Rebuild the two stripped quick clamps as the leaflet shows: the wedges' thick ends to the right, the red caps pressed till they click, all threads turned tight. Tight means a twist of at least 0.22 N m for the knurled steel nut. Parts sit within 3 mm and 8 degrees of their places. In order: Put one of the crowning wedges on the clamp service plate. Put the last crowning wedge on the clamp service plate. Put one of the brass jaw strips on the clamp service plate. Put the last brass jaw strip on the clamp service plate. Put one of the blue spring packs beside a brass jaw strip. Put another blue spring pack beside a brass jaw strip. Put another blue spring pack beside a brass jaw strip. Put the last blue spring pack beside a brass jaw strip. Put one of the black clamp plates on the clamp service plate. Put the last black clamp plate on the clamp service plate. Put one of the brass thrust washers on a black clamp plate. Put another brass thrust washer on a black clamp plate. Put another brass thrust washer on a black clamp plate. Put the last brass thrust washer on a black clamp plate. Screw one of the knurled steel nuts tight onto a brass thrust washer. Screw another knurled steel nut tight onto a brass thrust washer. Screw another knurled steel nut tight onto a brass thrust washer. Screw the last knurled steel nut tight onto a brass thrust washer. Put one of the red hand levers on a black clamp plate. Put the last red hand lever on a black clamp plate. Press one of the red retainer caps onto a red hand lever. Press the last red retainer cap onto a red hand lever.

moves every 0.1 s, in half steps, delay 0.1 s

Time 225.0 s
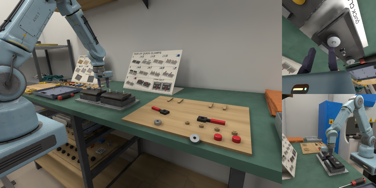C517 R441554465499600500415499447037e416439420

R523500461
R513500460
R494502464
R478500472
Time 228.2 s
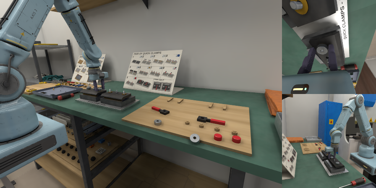C517 R437555455500600499446499416037e417436414

R514500498500390500500
R514500502500396498500
R510500504500434498500
R504500503500476500479
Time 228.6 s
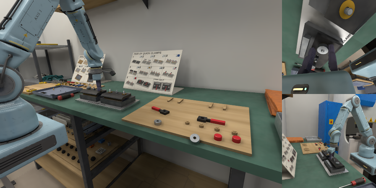C517 R440555455501600500520499402037e426437410

R500500502
hold
hold
hold
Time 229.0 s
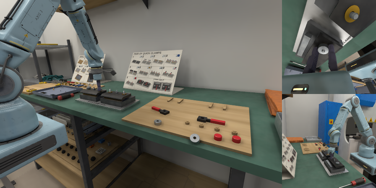C517 R440555456501600500525499403027e427437410

hold
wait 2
R496500499500524500500
R494500499500548502500
R494500499500556502500
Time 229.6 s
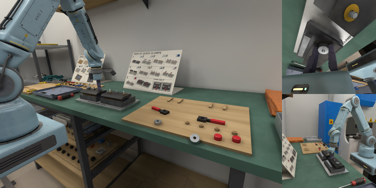C517 R440555456501600499518499402027e426437410

R494500501500556500500
R494500501500556500500
R494500501500554500500
R493500503500554500500
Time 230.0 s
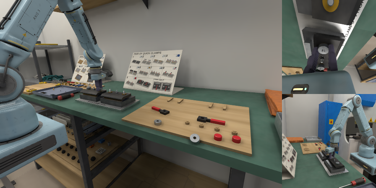C517 R438555456500600499476499403027e422437412

R495500503500556500500
R495500503500556500500
R495500503500556500500e475498514
R495500503500554500500
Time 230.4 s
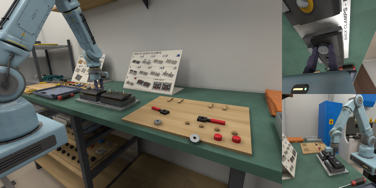C517 R437555456500600499438499421027e418436414

R497500504500552500500
R497500504500540500500
R500500500500490500500
R500500498500474500500
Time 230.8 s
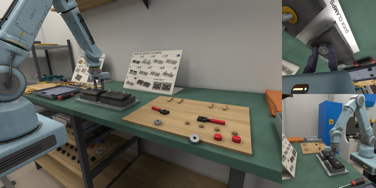C517 R437555457500600499414499448027e414436416

hold
R500500500
hold
R500500500500502500500
R498500502500514500500
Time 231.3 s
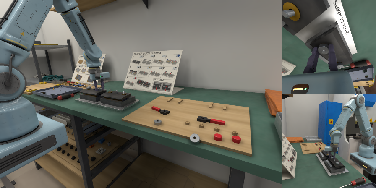C517 R437555457500600499421499439026e416436416

R497500504500524500500
R498500502500516500500
hold
R500500498500502500500
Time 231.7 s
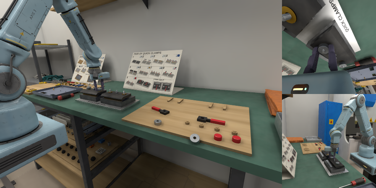C517 R437555457500600499414500448026e414436416

hold
hold
R498500500500512500500
R498500502500524500500
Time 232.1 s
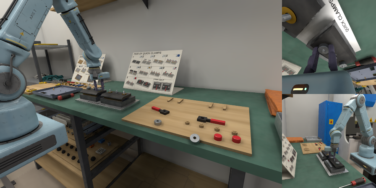C517 R437555457500600499413500450026e414436417

R498500502500518500500
hold
R498500498500502502500
hold
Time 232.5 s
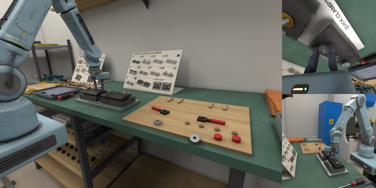C517 R436555458500600500409500459025e413437417

hold
R498500500500514500500
R498500502500526500500
R498500502500520500500
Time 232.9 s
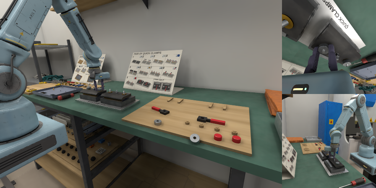C517 R436555458500600500406500465025e413437417

R498500500
hold
hold
R498500500500514502500
R498500502500526502500
